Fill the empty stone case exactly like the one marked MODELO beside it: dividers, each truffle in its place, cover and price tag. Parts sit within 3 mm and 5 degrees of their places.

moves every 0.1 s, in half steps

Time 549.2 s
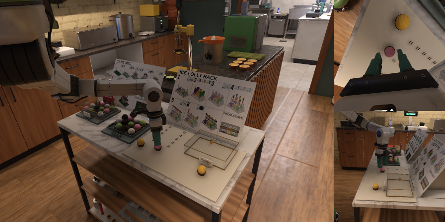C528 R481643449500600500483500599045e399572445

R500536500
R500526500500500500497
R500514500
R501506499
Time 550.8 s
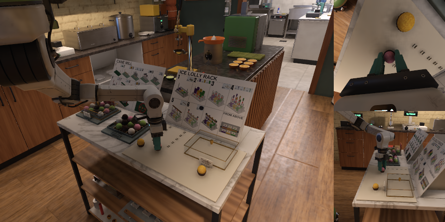C528 R481649449500600500483500599031e400575443

R490456507
R478440518
R450444541e452460510
R424460560e432458500
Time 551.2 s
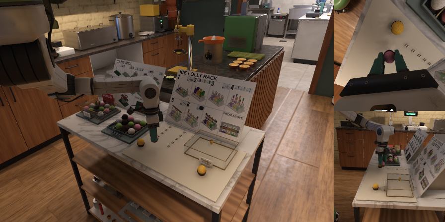C528 R476639453500600500483500599031e394569445

R408478572
R405490574
R407496576
R407498576
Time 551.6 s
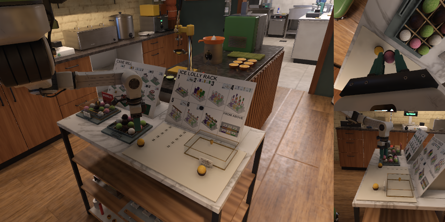C528 R456636469500600500483500599031e379564442

R404498576e451478483
R405498575e459478486
R405500575e466480488
R408500575e473484489
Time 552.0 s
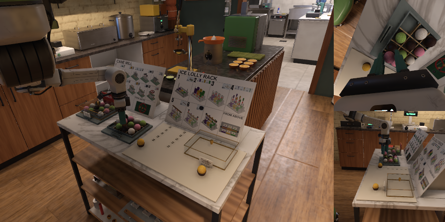C528 R437636485500600500483500599031e370559439

R417504566e482490492
R430508554e490494495
R452510537
R471512522
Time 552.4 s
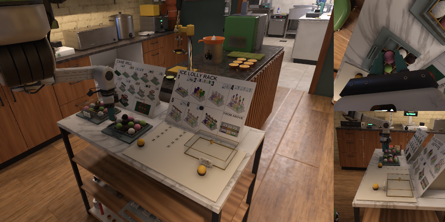C528 R422637497500600500483500599031e368558438

hold
R497502503
hold
hold
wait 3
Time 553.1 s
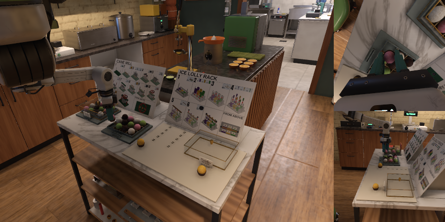C528 R420638499500600500483500599031e368558438

R501520499
R501540499
R501544499
R500536500
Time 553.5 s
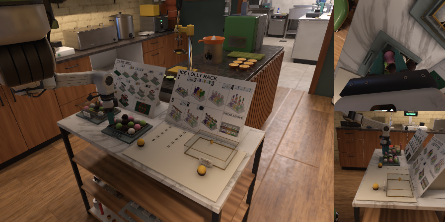C528 R421645498500600500483500599031e370562438

R500526500
R500518500500502500509
hold
R500502500
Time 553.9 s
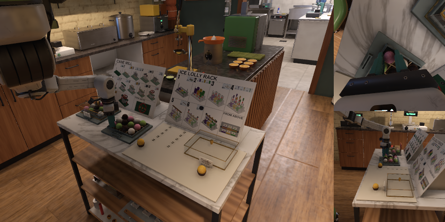C528 R421649499500600500484500599031e372564437

hold
hold
hold
hold
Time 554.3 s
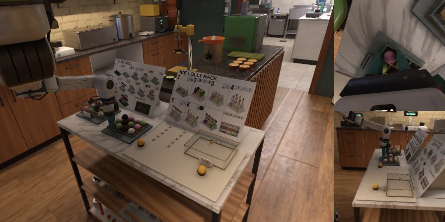C528 R421649499500600500484500599040e372564437

hold
R500484500
R501464499500498500497
R516442491e484468507
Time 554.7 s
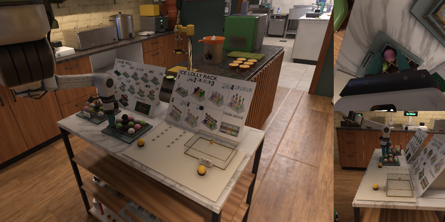C528 R421647499500600500484500599040e370563437

R537436482500500500500
R573448464
R605466451
R619482443
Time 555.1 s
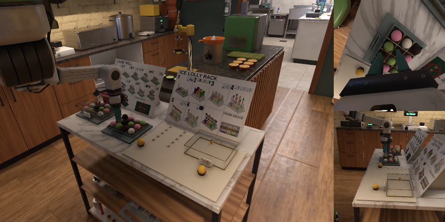C528 R435635491500600500483500599037e372559441

R622492443e557504532
R624496442
R622496443
R621498442
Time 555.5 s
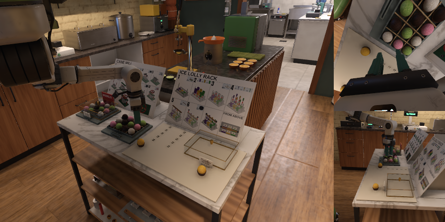C528 R461633479500600500483500599037e386561447

R621496442e587510526
R622496441e594506525
R622496441e600508519
R621498442e604508512
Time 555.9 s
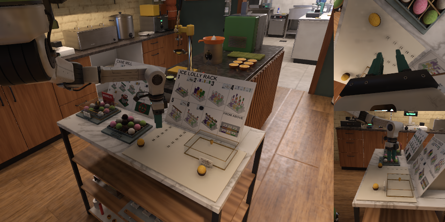C528 R483633468500600500483500599037e406563452

R622498443e610504507
R622496443e613502501
R622496441e616502493
R621496442e617498484
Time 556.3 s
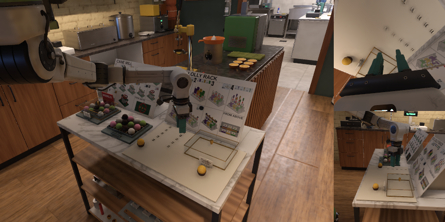C528 R512632454500600500483500599037e430563452

R619498443e617494476
R611502449e609494470
R596506454e596496468
R568510467
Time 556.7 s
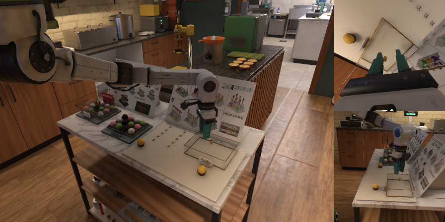C528 R535633443499600500483500599037e454562445

R542512480
R519508494
hold
hold
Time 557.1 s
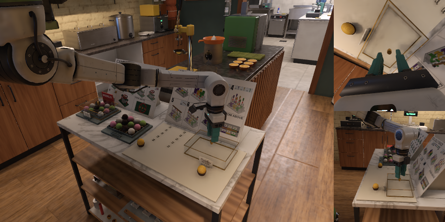C528 R541635440500600500483500599037e460562442

hold
hold
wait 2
R496516498500500500490
R494530500
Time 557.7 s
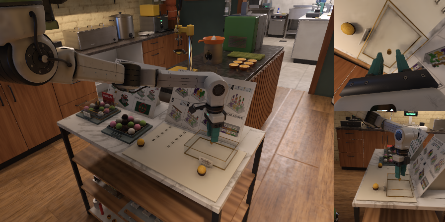C528 R541636440500600500483500599037e459563442

R494532500
R499522499500500500467
R500512500
hold
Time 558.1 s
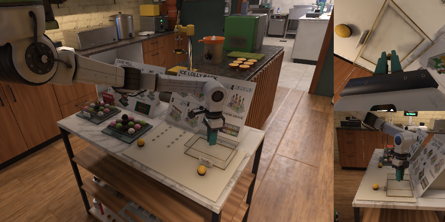C528 R540641440500600500483500599014e459565441

R500502500
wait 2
R500490500
R499476501
R494446503
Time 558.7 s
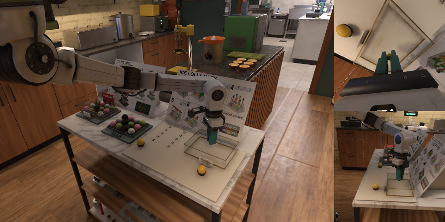C528 R540639440500600500483500599013e459565441

R481426509e476466527
R447438531e442472538
R408464553e405488542
R386484565500498500500e387500537
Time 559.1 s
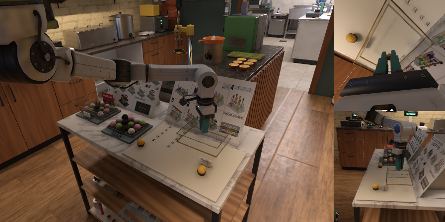C528 R529627446500600500483500599013e447560449

R384492567e383502527
R383496565e388500517
R382496567e389498510
R382496567499498501500e392496505
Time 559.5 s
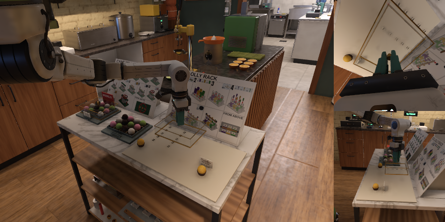C528 R505626461501600500483500598013e422560453

R384498567e397494498
R384498567e403492492
R383496565501498501500e407490488
R384496567e411490484
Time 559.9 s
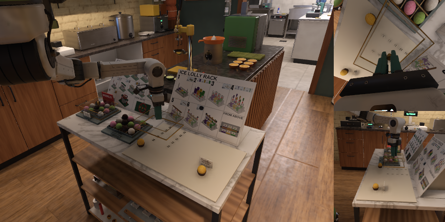C528 R480626475500600500481500598013e401559452

R384496567500498500500e417488482
R384496567e426490479
R385498564e434488479
R395500560e447488481
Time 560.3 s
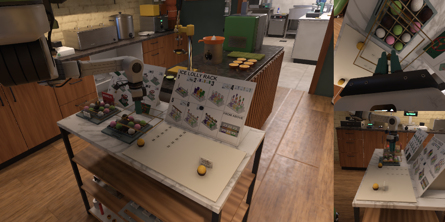C528 R456626489501600500481500598013e385557448

R409504552501498501500e458490484
R435510536
R461514520
R484508509
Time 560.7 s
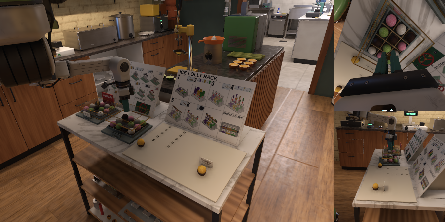C528 R442628498500600500480500598013e379556446

hold
R500498500
hold
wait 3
R501522499
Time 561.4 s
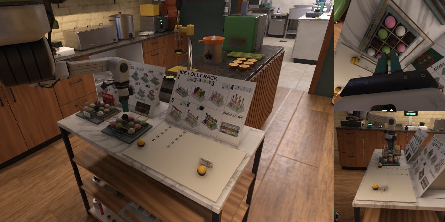C528 R441628498500600500480500598013e379556445

R501544499500502500500
R500546497
R500534500
R500524500
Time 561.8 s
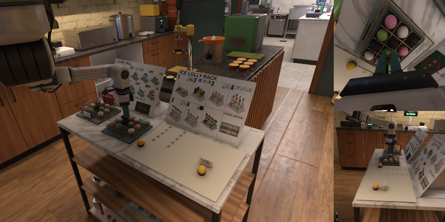C528 R441637498500600500481500598013e381561444

R500520500
R500510500
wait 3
R500502500500500500513
hold
hold
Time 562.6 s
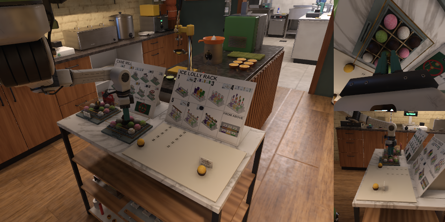C528 R441640498500600500481500598013e381562444

hold
hold
hold
hold
hold
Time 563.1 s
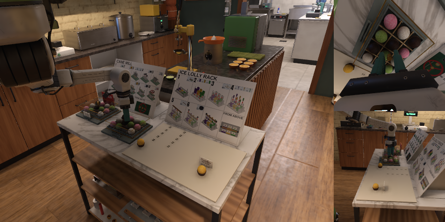C528 R441640498500600500481500598026e382563444

R499482499
R504468496e491480505
R523460481500506500503e496480507
R545466461500514500500e503484509
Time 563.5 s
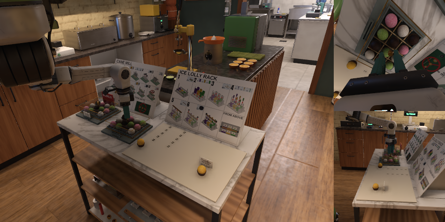C528 R443635496500600500482500598026e380560445

R571476439500520500500
R590490421500524500500
R601498412500526500500
R601500412500528500500e553508519
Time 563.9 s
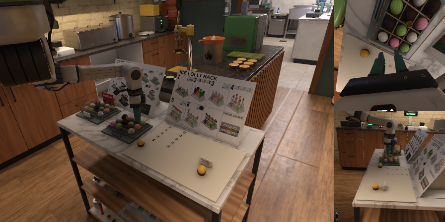C528 R460632481500600501499499600029e386560447

R601502414499528501500e563504521
R601502414499526501500e570508519
R602500413499526499500e577512515
R601502412499528499500e583510513
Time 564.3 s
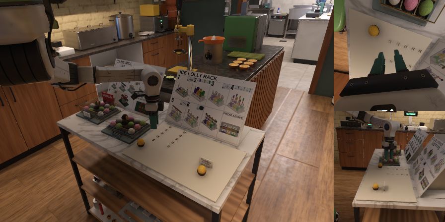C528 R482632462500600500519500598029e401562451

R601500412500528500500e592508510
R601502412500526500500e599508506
R601500414499526499500e602508501
R601502414499526499500e606506494
